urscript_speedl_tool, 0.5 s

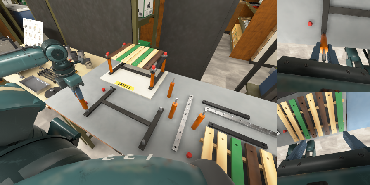R 477 256 -8, 0 100 0, 87 0 -49, 110. L -276 370 357, 0 100 0, 79 0 -61, 21. Base. Head 30 45. Camera 516, 0 70 71, 100 0 0

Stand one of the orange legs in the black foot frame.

speedl(in_tool([0.000, 0.000, 0.000, 0.00, 0.00, 0.00]), a=5) # right
rq_move(0) # right
speedl(in_tool([0.001, -0.001, 0.012, 0.00, 0.00, 0.00]), a=5) # left
rq_move(253) # left
set_base([0.000, 0.000, 0.000])
set_head([0.00, 0.00])
